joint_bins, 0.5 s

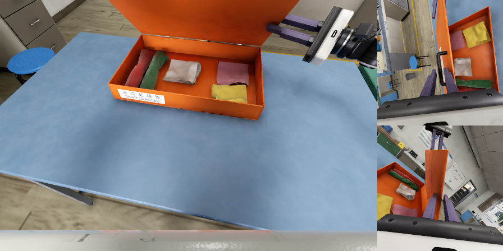R joints 76 55 -88 64 9 47 -145, 680 -248 216, 58 82 0, 65 -46 61, 22. L joints 100 8 -68 55 -105 80 -59, 684 1 310, 51 -31 -80, -80 16 -57, 24. Torso joints 304. Base. Head 0 55. Camera 142 0 462, 57 0 -82, 0 -100 0

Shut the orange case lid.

128 129 128 130 128 127 128 43 126 126 127 125 127 126 127 48 128 128 128 128 128 128
